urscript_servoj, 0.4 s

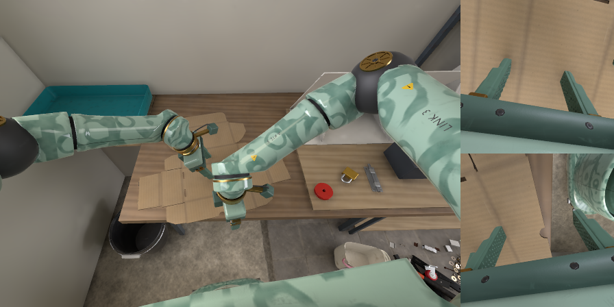R joints 93 12 -125 111 -132 70 -5, 346 -43 30, 4 0 -100, -100 -5 -4, 95. L joints 85 16 -113 76 -97 50 -45, 503 7 26, 0 -37 -93, -100 -3 1, 71. Torso joints 318. Base. Head -9 54. Camera 146 -11 584, 57 -9 -81, -15 -99 0
servoj([1.6214, 0.2116, -2.1776, 1.9383, -2.2995, 1.2246, -0.0902]) # right
rq_move(34) # right
servoj([1.4819, 0.2721, -1.9659, 1.3243, -1.6860, 0.8707, -0.7896]) # left
rq_move(91) # left
set_torso([0.318])
set_base([0.000, 0.000, 0.0000])
set_head([-0.1512, 0.9501])

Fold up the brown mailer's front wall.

servoj([1.6193, 0.2120, -2.1777, 1.9323, -2.2956, 1.2216, -0.0958]) # right
servoj([1.4229, 0.2090, -1.9291, 1.1166, -1.6117, 0.8986, -0.9351]) # left
set_base([0.000, 0.000, 0.0002])
